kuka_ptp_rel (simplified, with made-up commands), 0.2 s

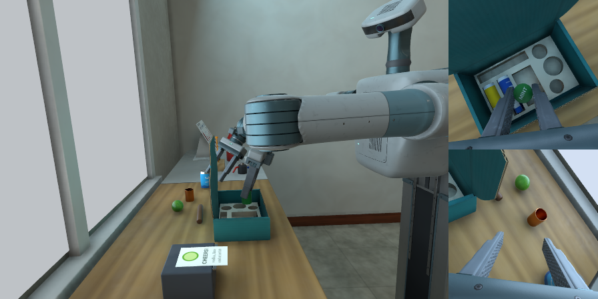R joints 84 65 -95 120 -124 51 16, 648 -294 924, 58 25 -78, 68 -67 30, 72. L joints 91 19 -94 122 -112 84 85, 525 -21 934, 32 -13 -94, -35 -94 1, 32. Torso joints 686. Base. Camera 571 852 1248, 3 -98 -18, -100 -2 -5

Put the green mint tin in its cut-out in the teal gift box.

R: PTP_REL {A1 -2.78, A2 -2.31, A3 2.09, A4 -4.48, A5 -1.90, A6 -2.66, A7 10.43}
L: PTP_REL {A1 -1.61, A2 -6.98, A3 -1.03, A4 -2.82, A5 -2.37, A6 3.20, A7 8.24}
L: GRIP(26.8)
SET_torso({t1 0.8})
